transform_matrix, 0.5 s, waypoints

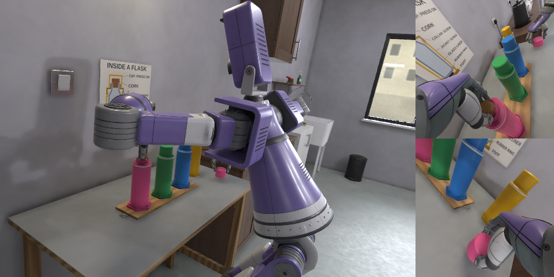R 337 -365 64, -1 0 -100, 95 31 -1, 49, tips 15 16 124, 23 80 125, 6 80 125, -10 42 56. L 439 139 229, 0 1 -100, -70 71 1, 28, tips 14 -24 124, 24 -67 125, 6 -67 124, -11 -43 55. Base. Camera -244 869 571, 47 -85 -24, -85 -51 13
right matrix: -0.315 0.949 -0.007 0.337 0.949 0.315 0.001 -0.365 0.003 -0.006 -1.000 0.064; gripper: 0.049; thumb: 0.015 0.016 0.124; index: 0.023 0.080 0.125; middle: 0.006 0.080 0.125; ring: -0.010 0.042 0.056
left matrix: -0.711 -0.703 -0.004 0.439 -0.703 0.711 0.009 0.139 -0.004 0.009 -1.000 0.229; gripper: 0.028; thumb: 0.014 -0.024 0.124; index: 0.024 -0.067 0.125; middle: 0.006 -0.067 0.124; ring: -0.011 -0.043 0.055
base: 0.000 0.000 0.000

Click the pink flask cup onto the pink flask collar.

right matrix: -0.468 0.884 -0.004 0.343 0.884 0.468 -0.003 -0.345 -0.001 -0.005 -1.000 0.176; gripper: 0.034; thumb: 0.018 0.052 0.113; index: 0.022 0.060 0.121; middle: 0.005 0.061 0.120; ring: -0.010 0.042 0.057
left matrix: -0.707 -0.707 0.003 0.424 -0.707 0.707 -0.001 0.161 -0.001 -0.003 -1.000 0.256; gripper: 0.047; thumb: 0.014 -0.017 0.124; index: 0.024 -0.078 0.125; middle: 0.006 -0.078 0.125; ring: -0.010 -0.041 0.062
